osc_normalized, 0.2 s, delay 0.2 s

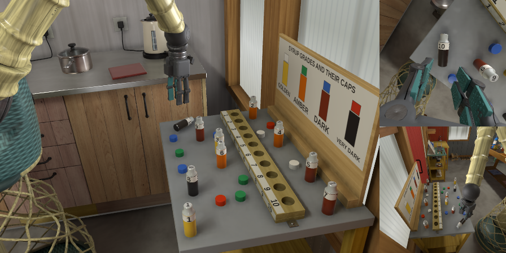R 664 -182 996, -8 -1 -100, 3 -100 1, 46. Base. Camera 126 -1179 1497, 44 76 -49, 84 -53 -7

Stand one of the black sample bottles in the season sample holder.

[0.024, 0.004, -0.087, -0.028, 0.200, 0.105, 0.18, 0.000, 0.000, 0.000]
